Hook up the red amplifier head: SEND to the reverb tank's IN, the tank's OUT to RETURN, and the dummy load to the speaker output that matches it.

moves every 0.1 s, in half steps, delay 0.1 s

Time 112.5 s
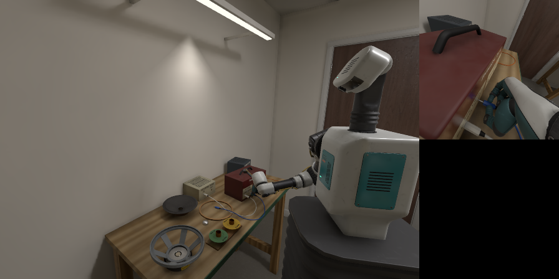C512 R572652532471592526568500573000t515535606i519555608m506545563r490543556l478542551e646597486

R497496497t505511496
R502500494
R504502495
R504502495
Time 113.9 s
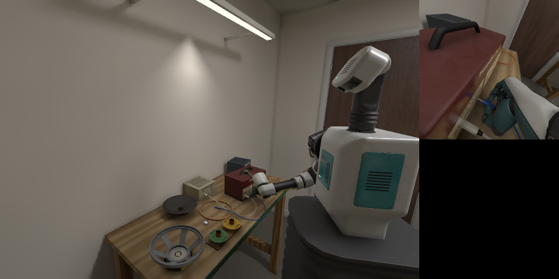C512 R573653531471592526568500573000t518535607i519555608m506545563r490543556l478542551e647597486

R492496504
R492496504
R492496504
R492496504
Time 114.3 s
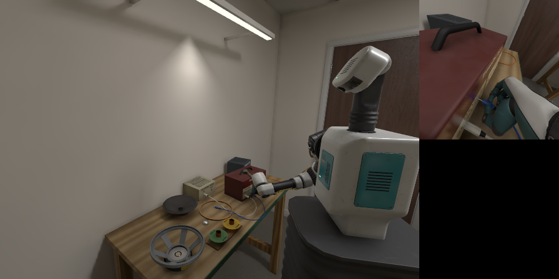C512 R572653532471592526568500574000t518535607i519555608m506545563r490543556l478542551e646597486

hold
hold
hold
hold
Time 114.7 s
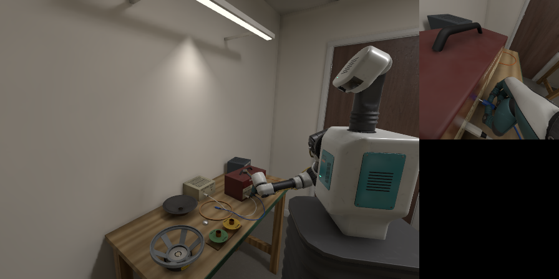C512 R572653532471592526568500574000t517535607i519555608m506545563r490543556l478542551e646597486

hold
hold
R494494500499508497500
R492490499497514497500t503510495i503488491
R492492499499512497500
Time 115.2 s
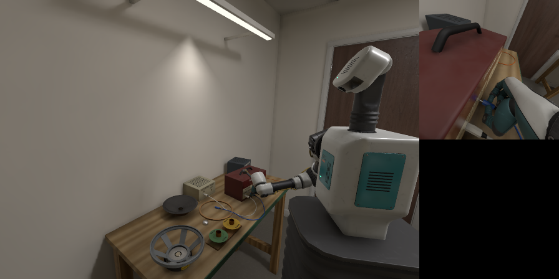C512 R572652532473592527570500571000t517535607i519555608m506545563r490543556l478542551e645598486

R494496500t503509496i503489492
R496496499500502500500
hold
Ri502490493
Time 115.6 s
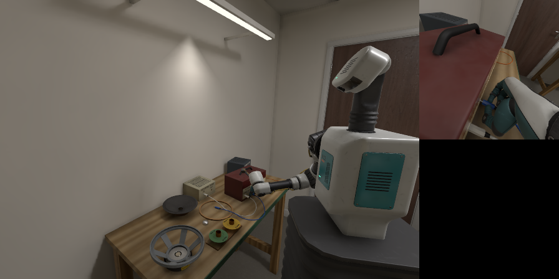C512 R571652532474593527573500569000t518535607i519555608m506545563r490543556l478542551e643600485

hold
hold
hold
hold
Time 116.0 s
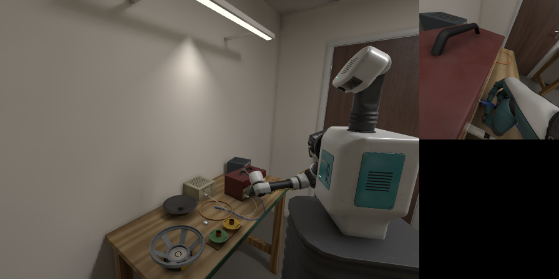C512 R571652532474593527573500568000t518535607i520556608m506545563r490543556l478542551e643600485

R491496501t502511495i501487490
R487494502t503518490i503481485r500500501
R482494505t504522487i504479482
R481494506r500501500
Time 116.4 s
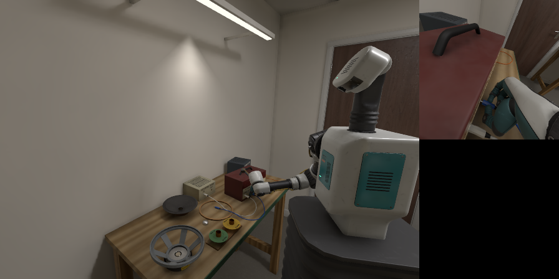C512 R571652532475593527573500568000t517535607i519555608m506545563r490542556l478542551e642600485

R480494508
R480494510
R480496510
R482496509
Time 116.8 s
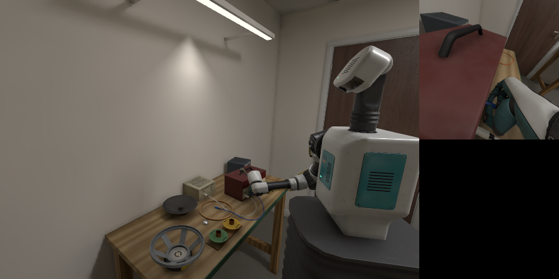C512 R569652534475593527573500568000t517536606i519556608m506545563r490543556l478542551e640601484

R480496510t504522485i505479484
hold
R482496509
hold
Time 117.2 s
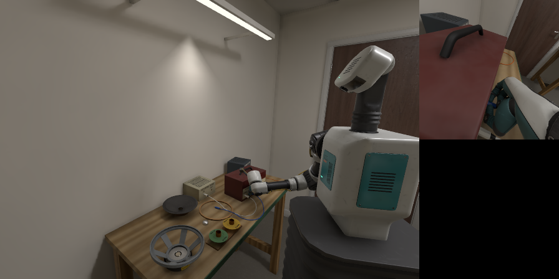C512 R569652534475593527573500568000t515537605i518556609m506545563r490543556l478542551e639602484

hold
R487496506
R492496504
R497498503
R500498500t504516490i504483488
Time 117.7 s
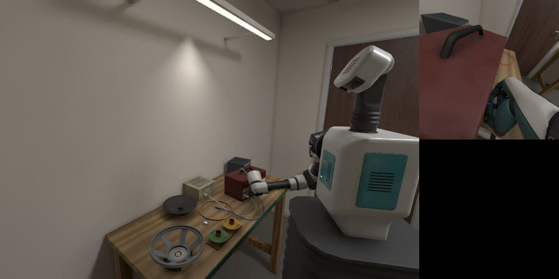C512 R569652534474593527573500568000t515537606i518556609m506545563r490543556l478542551e639601484

Rt501506497i501493497
R497498501t500499500i500501500
Rt500497500i500503500
Rt500495502i499506500
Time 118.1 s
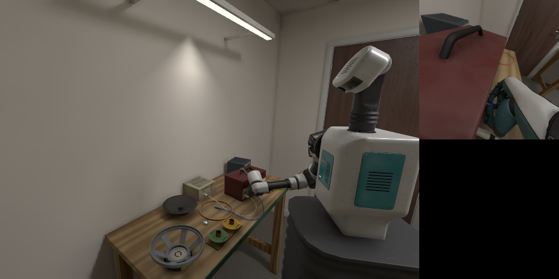C512 R569652534474593527573500568001t514535606i518557609m506545563r490543556l478542551e641600485

Rt502492501i499509499m500499505r500498503l501498502
Rt502492501i499506499m500498507r500499503l500499503
Rt502498500i500502500m500499507r500498506l500498505
Rt501502500m500500506r500499504
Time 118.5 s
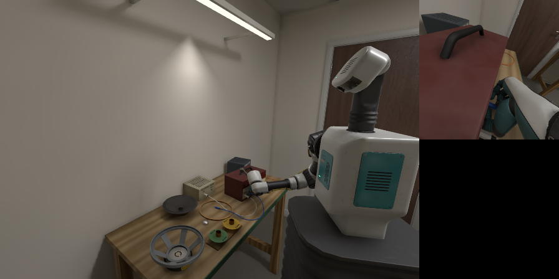C512 R569652535474593527573500568012t516528607i517565608m506543569r490542559l478541553e641600485

Rt501502500i500499500
Rr500500502l500500502
Rm500500501r500500502
R501492498r500500502l501500502
R502480494r500500502
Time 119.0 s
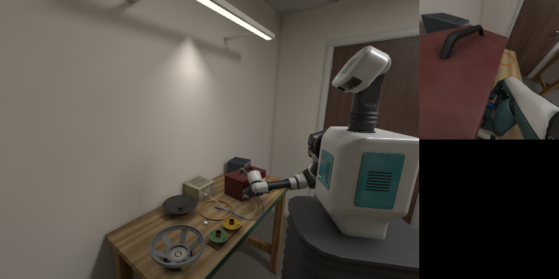C512 R569652534474593527573500569009t517530607i518564608m506543573r490541564l478539558e641600485

R508464488500504500500l501500501
R512446481500510500500l500500501
R518438476500516500500
R521444473501520498500
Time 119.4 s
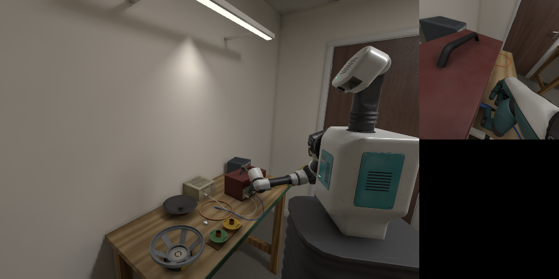C512 R571646532475593528575500566009t517530607i518564608m506543574r490541565l479539559e643594490

R521458475501518498500
R516472478
R509482484
R503492490
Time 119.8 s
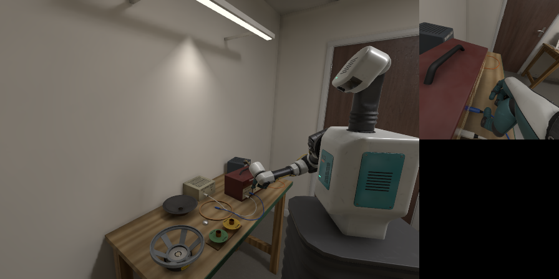C512 R575637528478593531582500558009t517530607i518564608m506543574r490541566l478539559e643582499

hold
hold
hold
R475496467493492510500t499494500i499506500
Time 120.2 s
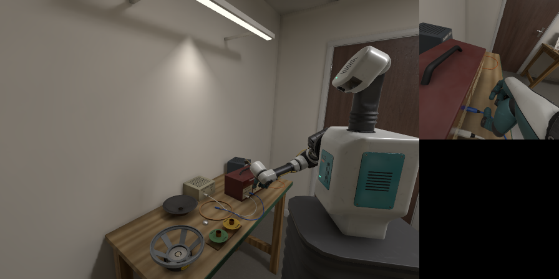C512 R576636527478593531582500558009t517530607i518564608m506543574r490541566l478539559e643578502

R454492435485484520500t498485503i498517504
R442486418483480528500t498482512i497524516
R438482419484480529500t499480516i499519516
R437480423484480529500t501486512i500509509
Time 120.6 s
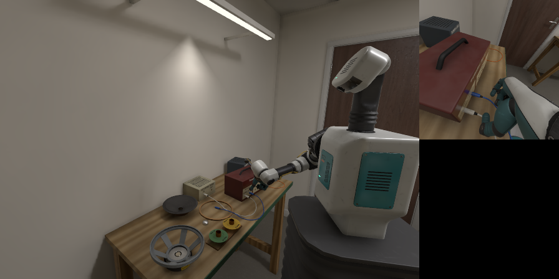C512 R569635517465591521576514564031t516516612i515582616m506543574r490541566l478539559e644581500

R432478430486482529500i500502502
R425480440489482528500t500498501
R418486448492482525500t500499501
R412506467496480513500t499499500
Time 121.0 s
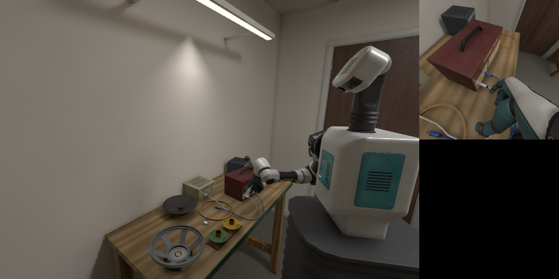C512 R555631503446584507562534571050t516503624i515591625m506543574r490541566l478539559e642600485

R407528482500478500500
R404544496504478487500t499500500
R408546504507478477500
R409536508511480472500
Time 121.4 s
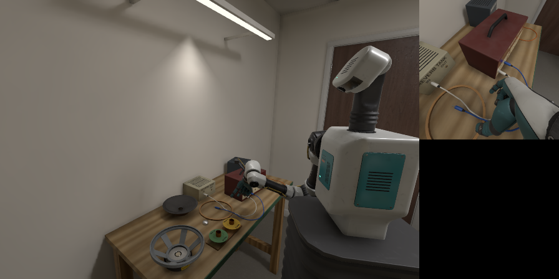C512 R537635499444583498550536578051t515502624i515591625m506543574r490541566l478539559e623618463

R412522507514482471500
R417504496516490478500
R429490485517502487500
R448484473516510495500
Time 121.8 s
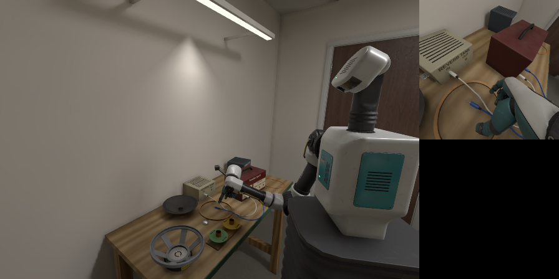C512 R519641500460592499545521587051t515502624i515591625m506543574r490541566l479539559e597620451

R466484470513512500500
R482490477508508502500
hold
hold
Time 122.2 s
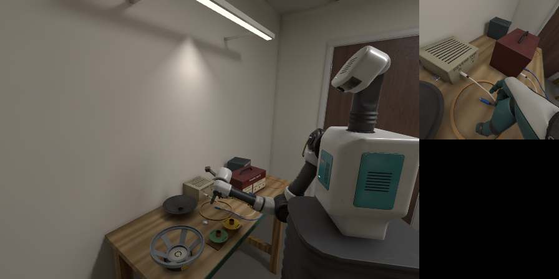C512 R510638496463592509551513585051t515502624i515591625m506543574r490541566l479539559e586618442

R503498499
hold
hold
hold
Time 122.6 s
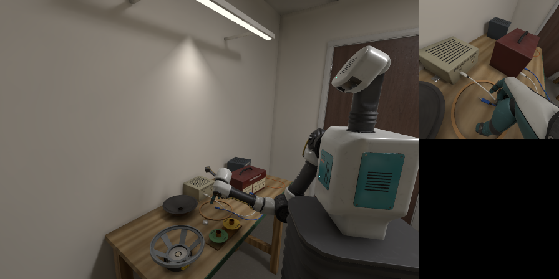C512 R510639496462592509551513585051t515502624i515591625m506543574r490541566l479539559e586618441

R503496497
hold
hold
R503498499
hold
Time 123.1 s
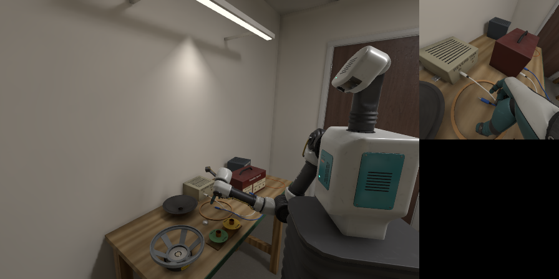C512 R511638496462592509551513585051t515502624i515591625m506543574r490541566l479539559e586618441

hold
R500520500502494501500
R501544503502490501500
R504554501500492500500
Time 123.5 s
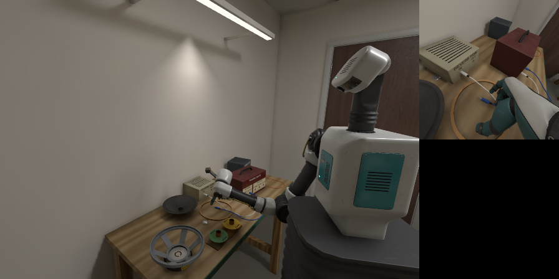C512 R511642496462592509549512586051t515502624i515591625m506543574r490541566l479539559e587618441

R502540501
R501530498
R501526498
R501522496
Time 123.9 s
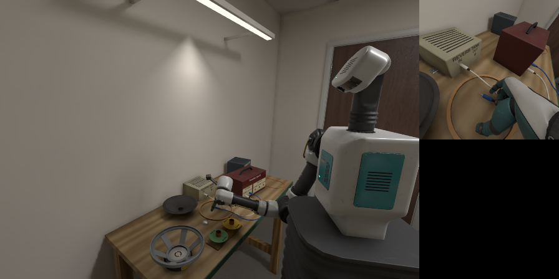C512 R511650496462592508547512587051t515502624i515591625m506543574r490541566l479539559e590620441

R501514496
R498506493
R494500487
R492496480
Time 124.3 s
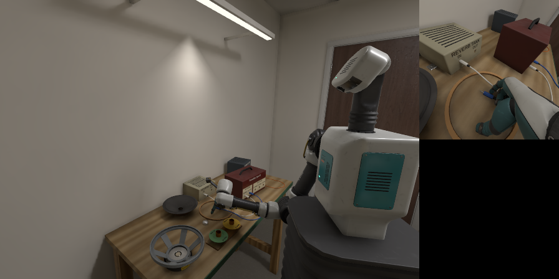C512 R511653496462592508547512587051t515502624i515591625m506543574r490541566l479539559e591620441

R490496478
R490498478
R490498480
R492496480
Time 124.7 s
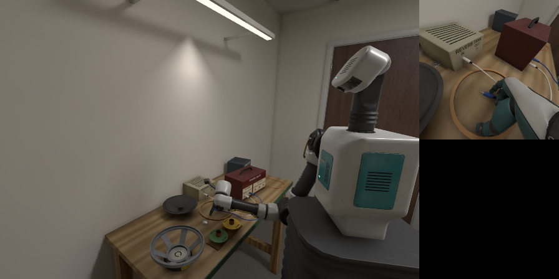C512 R509654492462592508547512587051t515502624i515592625m506543574r490541566l479539559e589620438

R493494483502498501500t500502499i500497498
R498492493t500503500i500497501
R506488502504496499500t500508500i501492500m500500499r500500499l500500499
R510486509505496497500t500502497i500497494m500500501r500499500l501500500
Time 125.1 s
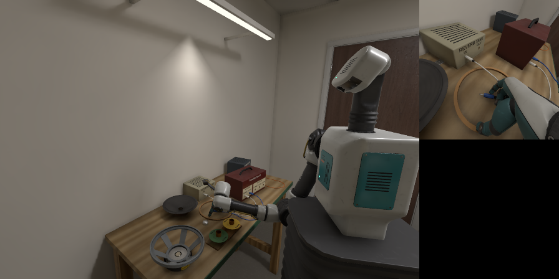C512 R507653490461592508547512588047t515504624i515589625m506543574r490541566l478539559e588619435

R510488509505494497500t500503497i500499498m500500501
R510492509505494497500t500503500i500499501m500500499r500500499l500500499
R510494509507494498500t500500497i500497492m500501500r500500501l500500501
R510500509507496498500t500501493i500498492l500500501
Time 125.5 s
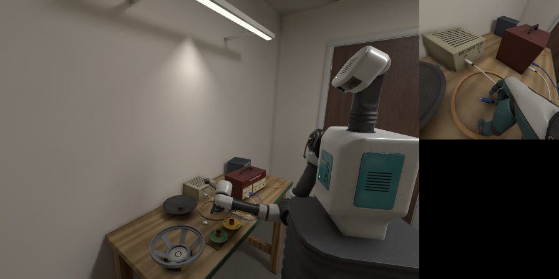C512 R509651492463592510543508590040t515509622i515584623m506543574r490540565l479539559e590620436

R510504509505496497500t500503490i501496487m500500501
R508508509505496497500t500503492i501497493
R508508509505494497500t501504492i501496494
R510508507505494497500t501505494i501496498
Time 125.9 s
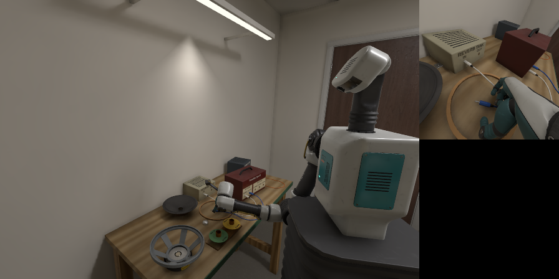C512 R511653494464593512540503591034t516513612i516579609m506544575r490540566l479539560e592621437

R508502507505496497500i500497499
R505500504504498499500t500503499i500499500
Rt500503499i500497499m500500499r500500499l500500499
Ri500499500m500500499
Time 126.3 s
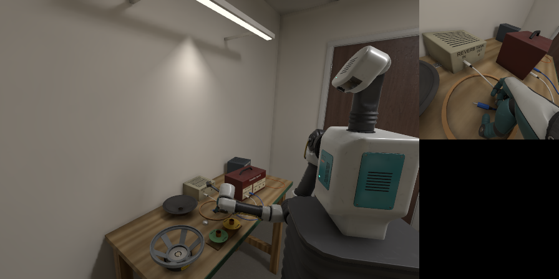C512 R512654496465593514538500593027t516517607i516575608m506543574r490540566l479539560e594621438

Rt501505499i501495500m499500500
Ri501495500m500500501
Ri500495500r500500501l500500501
Ri500496500
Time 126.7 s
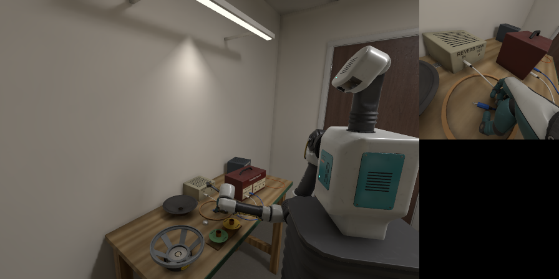C512 R512654496465593514538500593019t517522606i517570608m506543574r490540566l479539559e594621438

R501496498t500502500
Rt500503500
Rt500501500
Rt500501500i501497499m500500499r500500499l500500499
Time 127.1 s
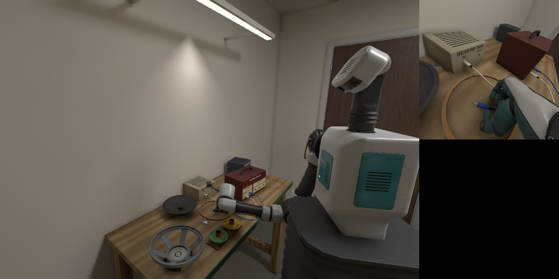C512 R512654496465593514538500593015t517525606i517567608m506543575r490540566l478539560e594621438

Rt500502500i500499500
Ri500498500
Ri499501500l501500500
Rm500500501r500500501
hold
Ri500501500
R500500500500498500500t500501500i500499500
R497506501501492498500t501503499i501496499m500500498r500500498l500500499
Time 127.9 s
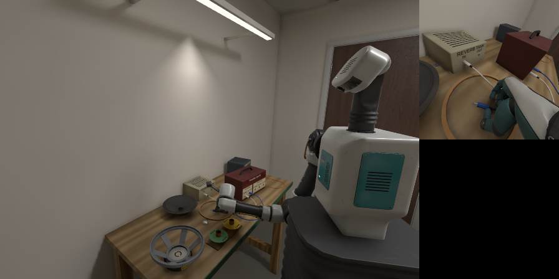C512 R512654496465593514538500593013t517527606i517567607m506543575r490540566l479539559e594621438

R497512501499490497500t500501500i500499500m500500499r500500499l500499500
R497512501499488497500t500503499i500497499m500500499r500500499l500500499
R497512501501490498500t500500501i500499500m500500501r500500501l500500501
R496512499501492498500t500503499i500497499m500500499r500501499l500500499
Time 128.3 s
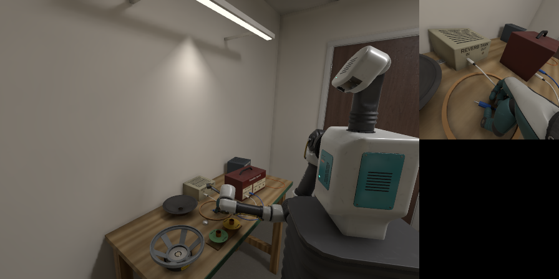C512 R512657497465593511531500595009t517530605i518564607m506543573r490540565l479539559e595621439

R496512499t500500501i500501501m500500501r500500501l500500501
R496512499500498500500t500499501
R496508499500498500500
R498504499
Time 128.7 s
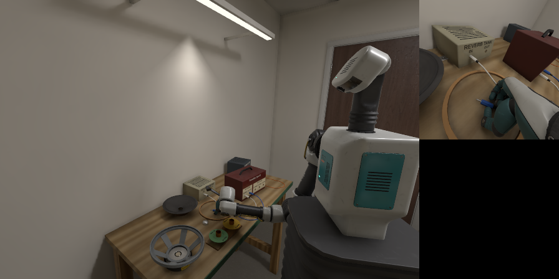C512 R511660497466593510528500596009t517530606i518564608m506543574r491540566l479539560e596621439

hold
hold
Rt500505500i500495500
hold
Ri500495500
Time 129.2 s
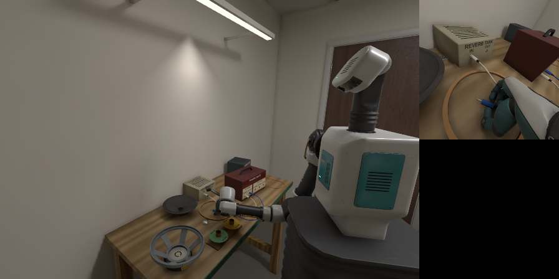C512 R511660497466593510528500596008t517531606i518563608m506543574r491540566l479539560e595621440

Ri501495500
Ri501495500
Rt500498500i500499500
Rt500502498i500496498m500500499r499500499l500500499
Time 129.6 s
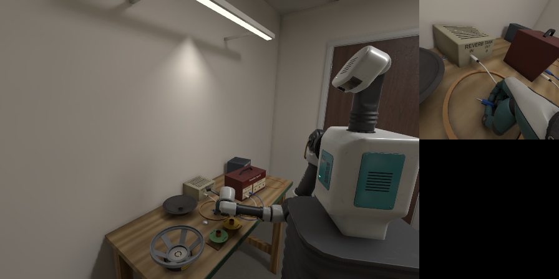C512 R511660497466593510528500596001t518534606i519557608m507543574r491540566l479539560e595621440

Rt501506497i501494496m500500497r500500497l500500497
Rt500507497i501493496r500500497l501500497
Rt500504499i501496499m500500497r500500497
Rt500502500i500497500m500500497r500500497l501501498
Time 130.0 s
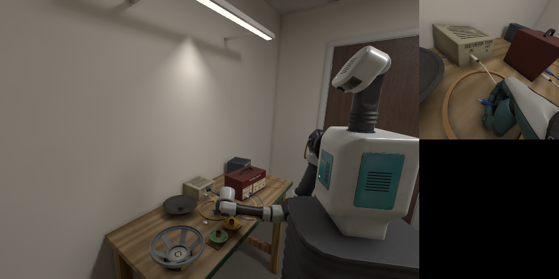C512 R511660497466593510528500596000t518535605i519556607m507543572r490540564l479539557e595621440

Rt500503499m500500497r500500497l500500498
Rt501504498i501496498m500500497r500500497l500500498
Rt500505498i501495497m500500497r500500497l500500498
Rt500506498i501494497m500500497l500501498
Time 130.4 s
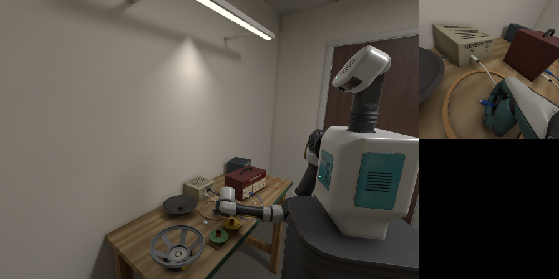C512 R511660497466593510528500596000t518535606i519556608m507543568r490540560l479539554e595621440

Rt500507497i501493497m500500497r500501498l500501498
Rl500501498
Rt501507497m500501498r500501499
Rr499501499l500501499
R501498498t501509496i502492496m500501499
R501490503497502501500t501511495i502489494r500501499
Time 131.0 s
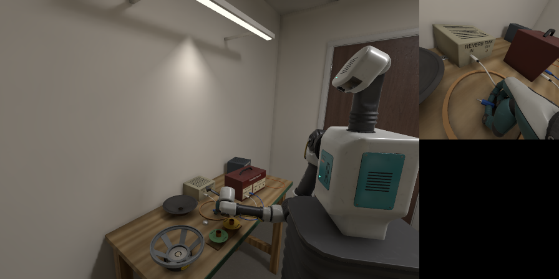C512 R511660497466593510528500596000t518535606i519556608m507544563r490541557l478541551e595621440

R501478509t501512494r500502499
R503464518497504503500t501509496i500492496
R503452522495506503500t501506497i498495497
R504434527495508503500
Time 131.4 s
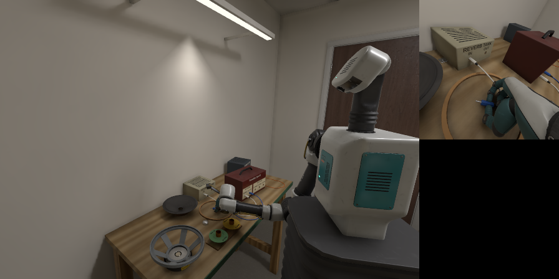C512 R511657499465593509529502596000t517535606i521555608m507545563r490543556l478542551e595621442

R505420531497512503500
R510418541503518499500
R514428555508524494500
R519452571513526492500i501493497
